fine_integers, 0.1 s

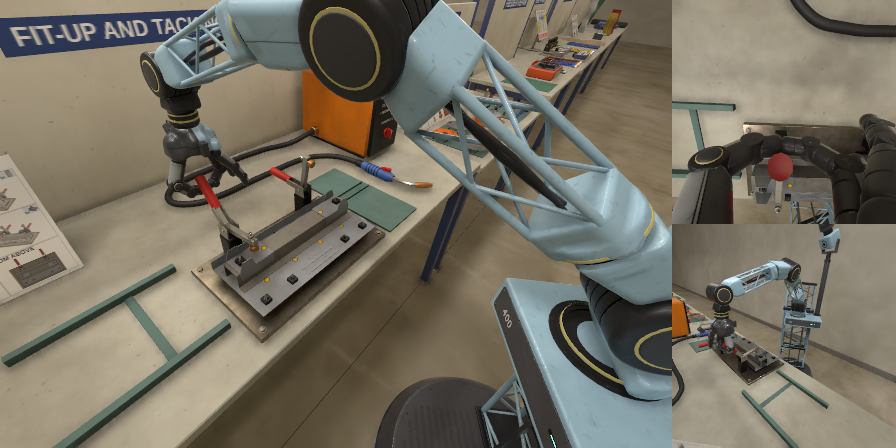R 845 -330 981, 0 -1 -100, -58 -82 1, 0, tips 0 -12 157, 30 104 171, 0 4 158, -30 104 172. Base. Camera 472 284 1433, 4 -77 -64, -99 -10 5
84543,-33040,98068,29884,-9492,-33,0,0,-1241,15748,3034,10413,17119,0,435,15802,-3034,10376,17190,0,0,0

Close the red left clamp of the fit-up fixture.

82490,-31628,100548,29897,-9487,-119,38,0,205,14806,3034,9713,17519,0,-1669,14300,-3034,9676,17490,-2,-2,-2
